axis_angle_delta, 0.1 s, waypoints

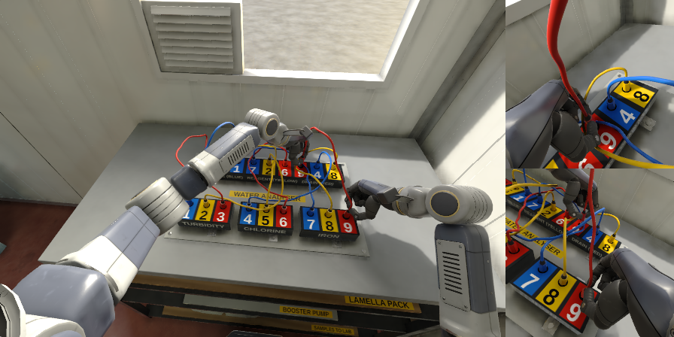R 459 -217 874, -6 34 -94, 99 17 0, 0, tips 18 37 107, 19 54 108, 6 43 74, -10 40 66, -22 39 59. L 639 -105 867, -13 -32 -94, -88 47 -4, 2, tips 19 -34 107, 18 -57 109, 7 -45 63, -10 -43 56, -22 -42 51. Base. Camera 113 6 1386, 68 6 -73, 9 -100 0

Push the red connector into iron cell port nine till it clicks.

right position: 0.0 0.0 0.0; rotation: 0.85 -0.49 0.20 0.1; thumb: 0.3 2.0 -1.4; index: 0.5 -2.0 -1.5; middle: 0.0 0.0 -0.3; ring: 0.0 0.0 -0.3; little: 0.1 0.1 -0.3
left position: 0.0 0.1 0.0; rotation: -0.81 0.59 0.01 0.7; gripper: 0.0; thumb: 0.3 -2.7 -2.0; index: 0.7 2.7 -2.2; middle: 0.0 0.0 0.0; ring: 0.0 0.0 0.0; little: 0.1 0.2 0.2
base: 0.0 0.0 0.0
